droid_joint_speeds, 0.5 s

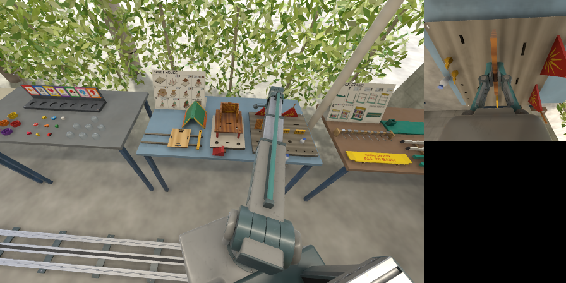R joints 38 84 152 154 0 -84 -104, 649 -472 110, 0 0 -100, 92 -40 0, 7. Torso joints 707. Base. Camera 26 144 909, 58 -21 -79, -34 -94 0

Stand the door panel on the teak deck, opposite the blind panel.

[-0.07, 0.33, -0.007, -0.007, 0.00, -0.33, 0.07, 1.00, 0.000, 0.000, 0.000, 0.000]
